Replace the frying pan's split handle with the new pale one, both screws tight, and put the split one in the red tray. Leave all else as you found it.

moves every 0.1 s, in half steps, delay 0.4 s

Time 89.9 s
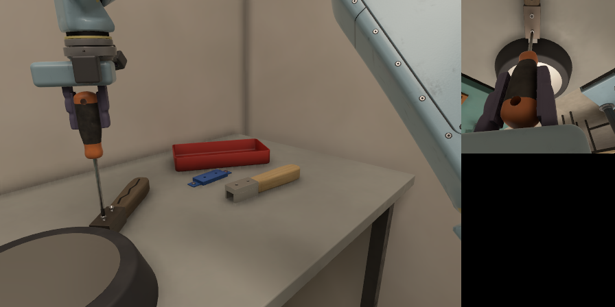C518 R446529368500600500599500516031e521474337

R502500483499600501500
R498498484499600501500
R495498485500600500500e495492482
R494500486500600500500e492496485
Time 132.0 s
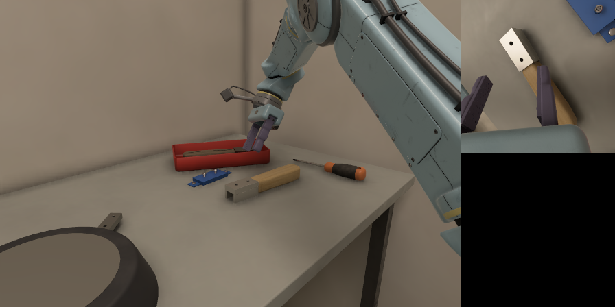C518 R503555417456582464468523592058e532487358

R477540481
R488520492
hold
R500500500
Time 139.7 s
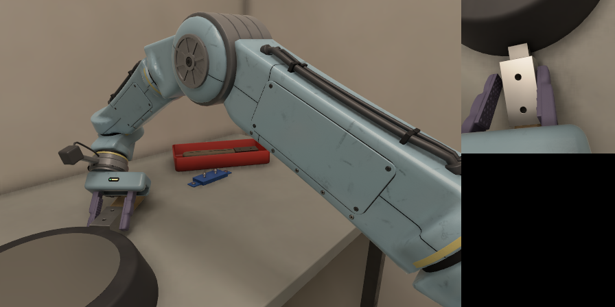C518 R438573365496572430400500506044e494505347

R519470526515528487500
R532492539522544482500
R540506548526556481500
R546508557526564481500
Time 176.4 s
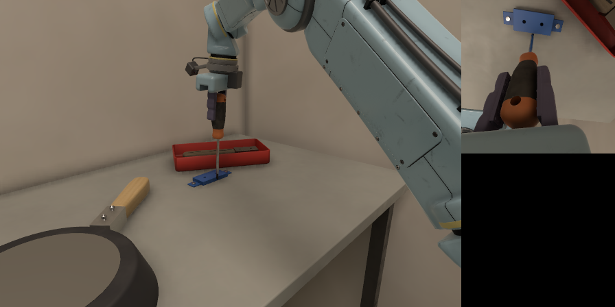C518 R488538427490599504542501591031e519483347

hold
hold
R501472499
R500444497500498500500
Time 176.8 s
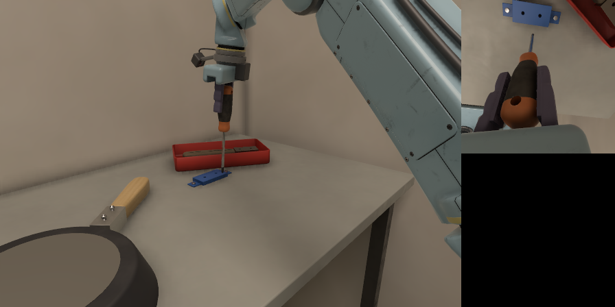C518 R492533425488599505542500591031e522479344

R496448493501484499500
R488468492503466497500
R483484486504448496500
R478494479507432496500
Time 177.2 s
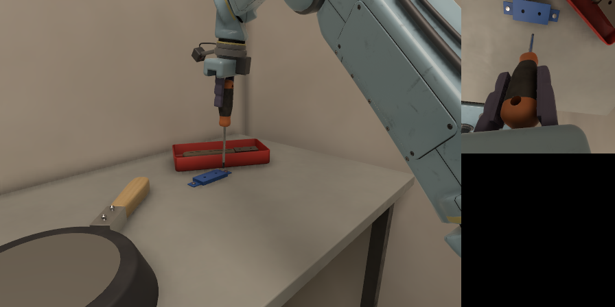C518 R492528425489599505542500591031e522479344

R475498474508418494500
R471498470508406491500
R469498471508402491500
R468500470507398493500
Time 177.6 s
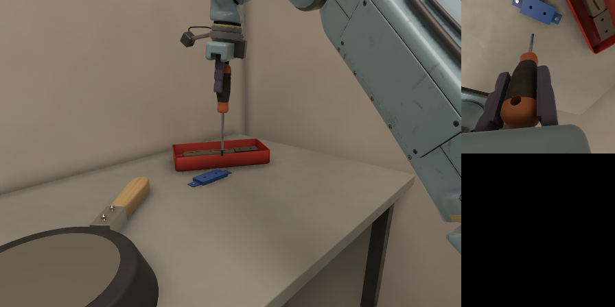C518 R489522423489599505513497599031e523478344

R469498468507396493500
R468498470507398493500
R468498470507398496500
R468498470505398494500
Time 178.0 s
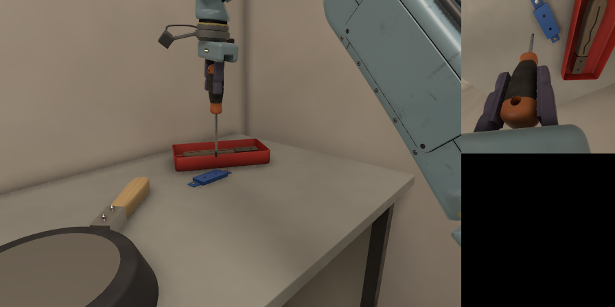C518 R483522417492600504445492583031e523476341

R469498468505398494500
R468498470505398494500e506496500
R469498468505396494500
R469498471505398494500
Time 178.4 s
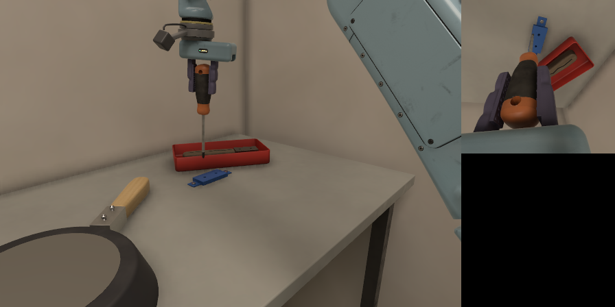C518 R476522410493600503403492521031e524474339

R466498468504396496500
R468496470504398496500
R471498470504398496500
R469498468504398496500
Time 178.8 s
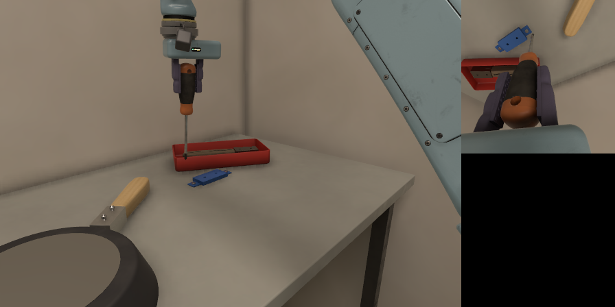C518 R469521404495600502415497447031e524474339

R469498471503398497500
R469498471503398497500
R469498471501398496500
R468498467501396496500
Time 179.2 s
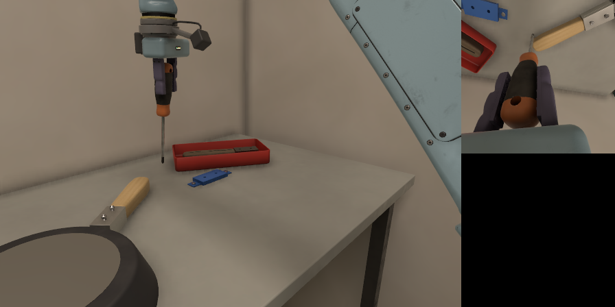C518 R463521397496600502477501403031e523474339

R468498470501398496500
R469498471500400497500
R469498471500404497500
R474498475500412497500
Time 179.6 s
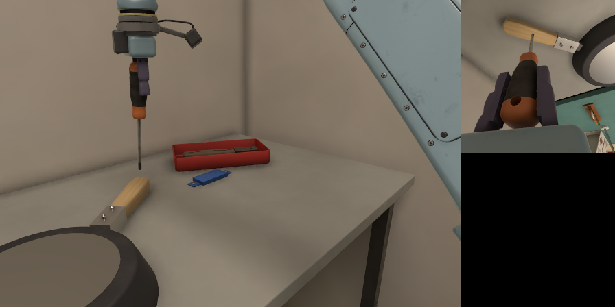C518 R456520391498600501552502414031e521475339

R478498477499424499500
R483502484499440499500
R488518489500460500500e500508508
R493534493500480500500e506506511
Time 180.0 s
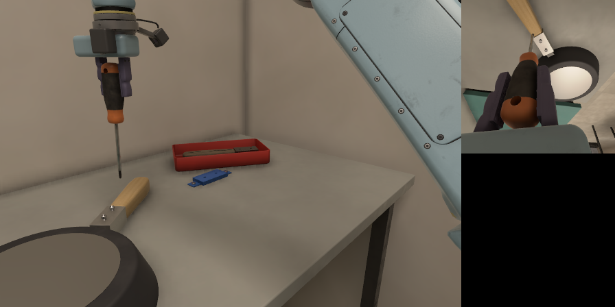C518 R449520384499600501596501471031e518477339

R499526499500492500500
hold
hold
hold
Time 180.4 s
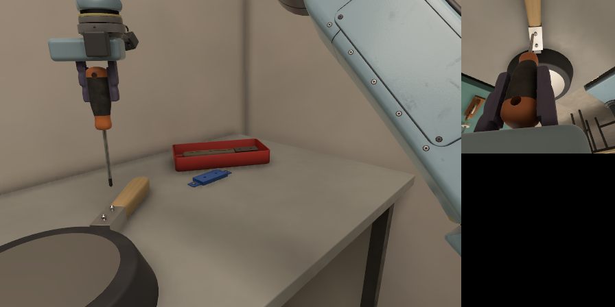C518 R446523381500600500600500510031e516478340

R502508486
R505514474
R505514480
R503512494
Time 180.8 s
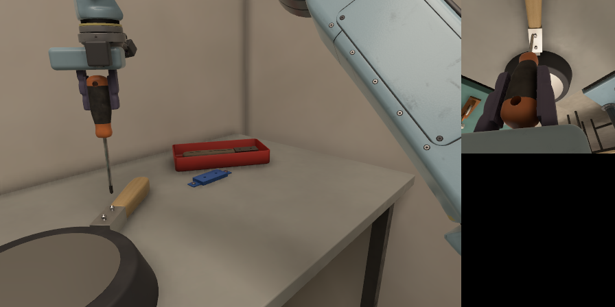C518 R445525381500600500599500512031e517479341

R500512500
R500510500
R500510500
R500510500500506500500
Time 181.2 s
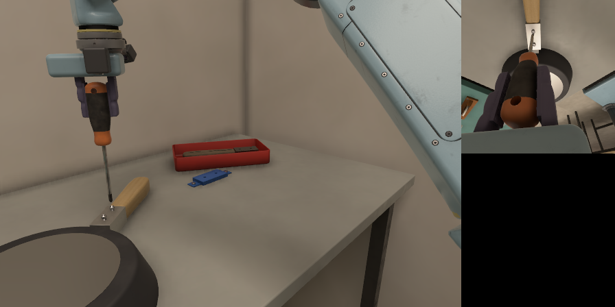C518 R446527377500600500599500512031e519477339

R505506494500540500500
R508506488500576500500
R509508484500594500500
R507506481500598500500
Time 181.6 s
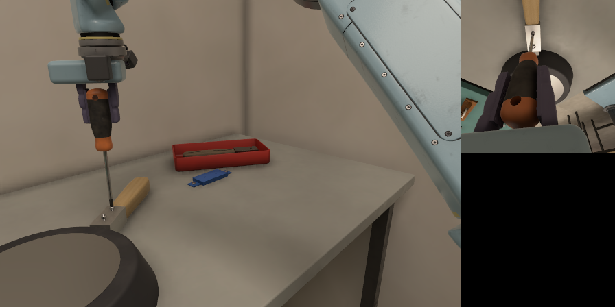C518 R446530377500600500599500511031e519477340

R504504481500600500500
R499504480500598500500
R497504480500602500500
R492504482499602501500
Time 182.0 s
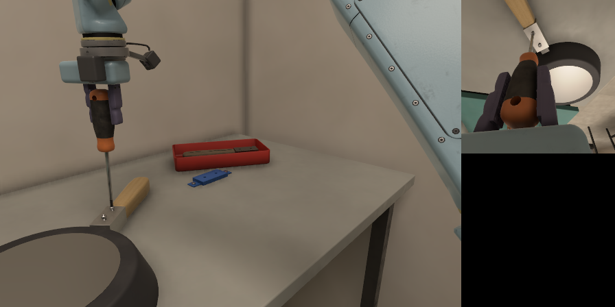C518 R448530375500600500590500457031e520474337

R491504483499604501500
R491504489500574500500
R494504495500532500500
hold
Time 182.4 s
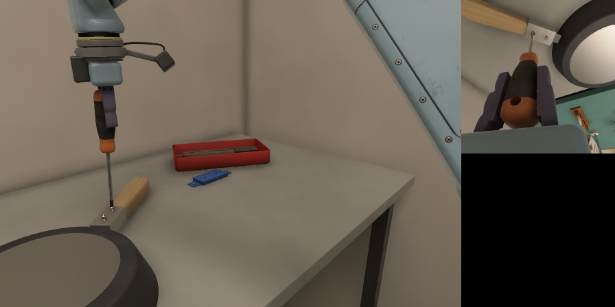C518 R448530371500600501537500407031e519471331

hold
R497504500499508499500
R493504496500544500500e494504500
R486504492500582500500e487502493
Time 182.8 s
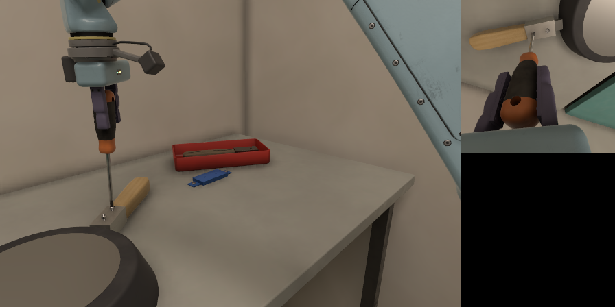C518 R447530368500600500495500400031e517470327

R481504493499600501500
R479504496499604501500
R479504502500606500500
R479504505500610500500
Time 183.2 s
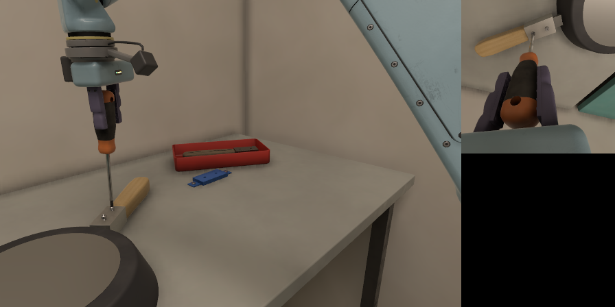C518 R446530368500600500473500404031e517470327

R480504509500612500500
R482504513501610501500
R486504517500608500500
R489504520500610500500
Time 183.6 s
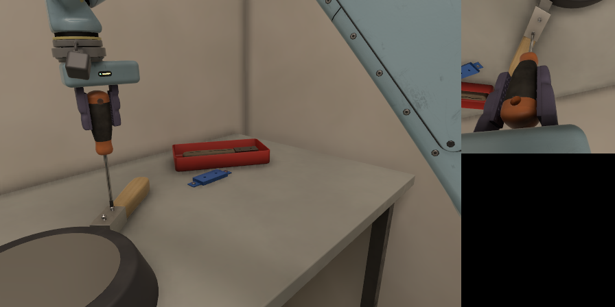C518 R441530367501600500413500451031e512472324

R494504521500612500500
R498506523500610500500
R502506524500610500500
R506506522501612499500
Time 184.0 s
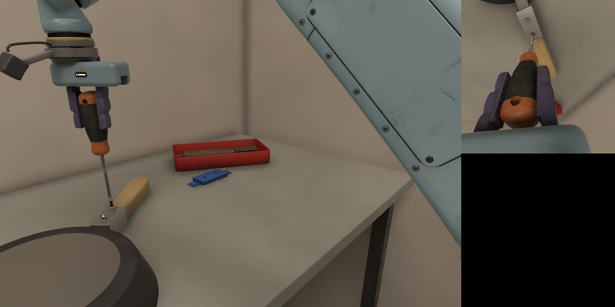C518 R438530370500600500405500530031e506475323

R509506520501610499500
R513506518501612499500
R517506516501612499500
R520506511501608499500e497498489
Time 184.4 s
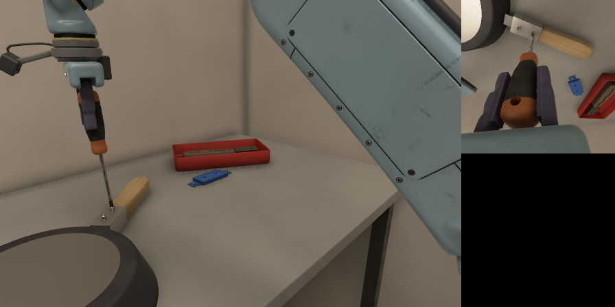C518 R437530374499600499457501590031e501478322

R521506506501612499500
R521506504500608497500
R514506500500572497500
R506506500500530497500
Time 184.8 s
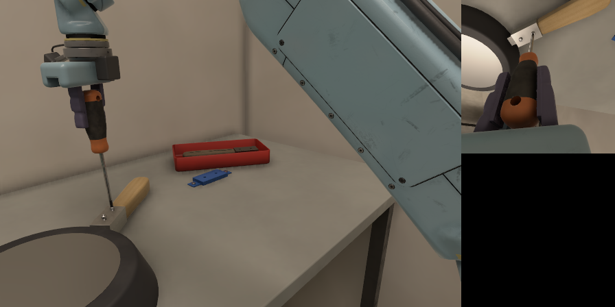C518 R440530378499600500537501593031e499478320

hold
hold
R500496500501496499500
R496490499501486499500
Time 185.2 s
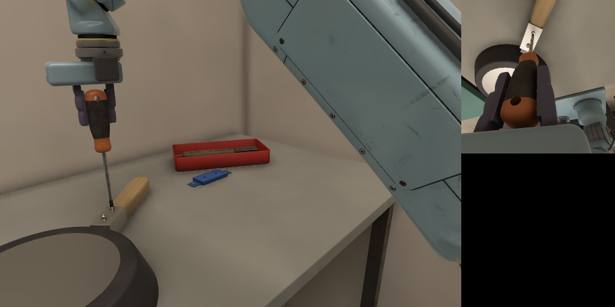C518 R444530378499600500585501553031e498478317

R489488498501448499500
R483494498500410500500
R479498496500392500500
R480500492499390499500
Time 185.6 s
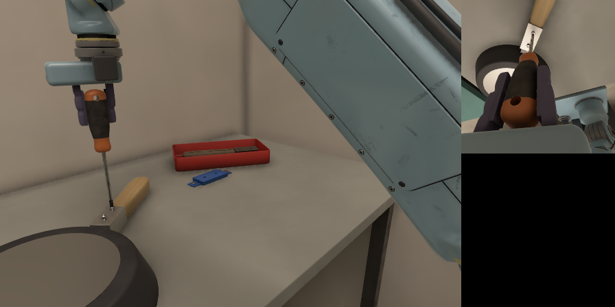C518 R444530378500600500584500555031e498478317

R483500486499388499500
R487500485500388500500
R490498482500386500500
R492500479500386500500
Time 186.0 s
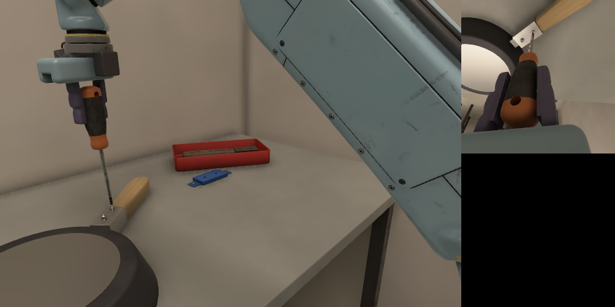C518 R440529377500600500532500595031e499478320

R496500477499384499500
R505500477499386499500
R508500480500386500500
R512498481500386500500
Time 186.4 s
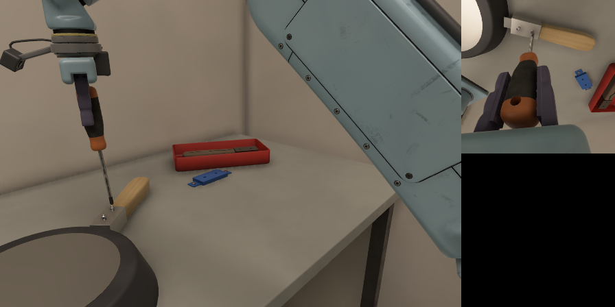C518 R437529374500600500450500587031e501478322

R515500484501390499500
R517500488501390499500
R521498492500390500500
R521500495499392499500e532488516
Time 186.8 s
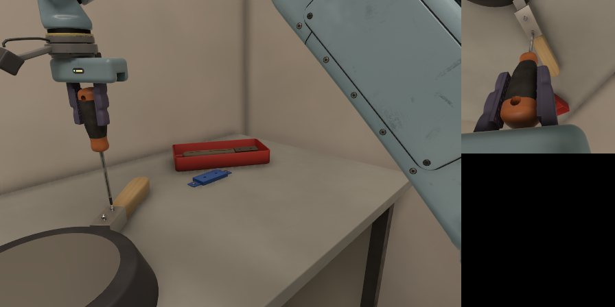C518 R438528369500600500402500519031e505475323

R521500501500394497500
R520500505501394499500
R519500507500396500500
R516498509500398500500
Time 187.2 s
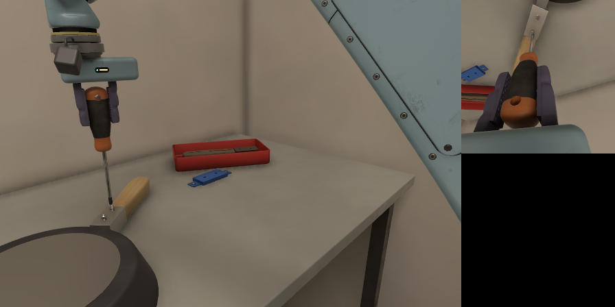C518 R442529367500600500419500441031e511472323

R515500514500398500500
R509500517500400500500
R508500518500400500500
R505500515500422500500
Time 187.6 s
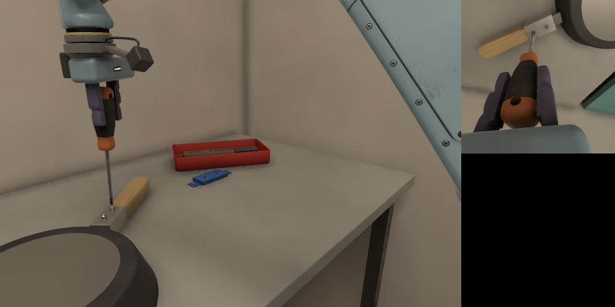C518 R446529368500600500485500401031e516470327

R503502508500458500500
R500506503500484500500
R500514500
R498512496500524500500
